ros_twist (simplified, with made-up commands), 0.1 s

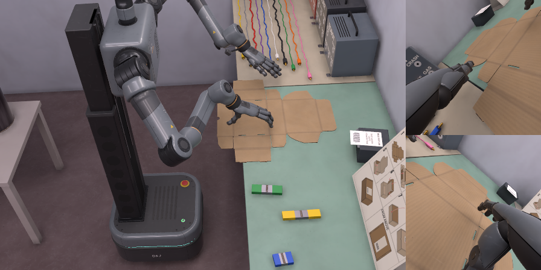R 479 -79 847, 3 0 -100, 100 0 3, 96, tips 17 -36 107, 32 130 106, 6 131 107, -20 130 104. L 529 251 842, 4 -2 -100, -92 39 -4, 28, tips 59 -103 74, 33 -143 96, 6 -153 101, -22 -144 97. Base. Camera 404 -1509 2181, -6 72 -69, 100 1 -7

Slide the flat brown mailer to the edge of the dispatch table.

right_twist: {linear: {x: -0.052, y: 0.209, z: -0.037}, angular: {x: 0.00, y: -0.19, z: -0.01}}
right_gripper: {position: 0.096}
right_thumb: {thumb_x: 0.000, thumb_y: 0.000, thumb_z: 0.000}
right_index: {index_x: 0.000, index_y: 0.000, index_z: 0.000}
right_middle: {middle_x: 0.000, middle_y: 0.000, middle_z: 0.000}
right_ring: {ring_x: 0.000, ring_y: 0.000, ring_z: 0.000}
left_twist: {linear: {x: 0.043, y: 0.057, z: -0.035}, angular: {x: -0.02, y: -0.23, z: -0.66}}
left_gripper: {position: 0.028}
left_thumb: {thumb_x: 0.000, thumb_y: 0.000, thumb_z: 0.000}
left_index: {index_x: 0.000, index_y: 0.000, index_z: 0.000}
left_middle: {middle_x: 0.000, middle_y: 0.000, middle_z: 0.000}
left_ring: {ring_x: 0.000, ring_y: 0.000, ring_z: 0.000}
cmd_vel: {linear: {x: 0.000, y: 0.000}, angular: {z: 0.00}}
